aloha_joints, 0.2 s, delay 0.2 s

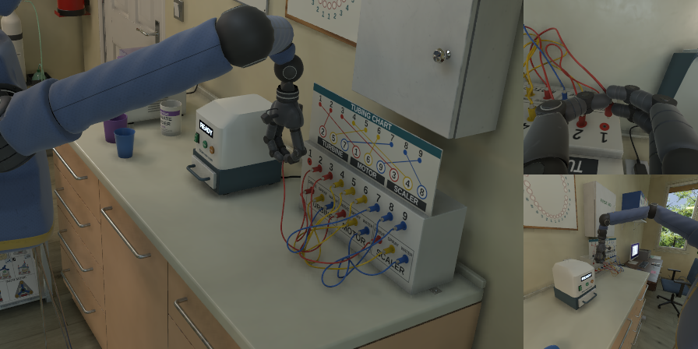R joints 120 25 -117 99 -71 23 56, 795 -91 1087, 4 1 -100, -29 96 0, 0, tips 0 -13 159, 15 3 160, -15 12 161. Torso joints 686. Base. Camera 79 -1747 1909, 33 84 -44, 94 -34 5
[2.100, 0.431, -2.043, 1.731, -1.238, 0.398, 0.970, 0.00, 0.000, -0.013, 0.159, 0.015, 0.003, 0.160, -0.015, 0.012, 0.161, 0.686, 0.000, 0.000, 0.000]

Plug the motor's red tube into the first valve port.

[2.070, 0.406, -2.051, 1.677, -1.226, 0.377, 1.011, 0.00, 0.000, -0.002, 0.152, 0.015, -0.006, 0.155, -0.015, 0.001, 0.155, 0.685, 0.000, 0.000, 0.000]
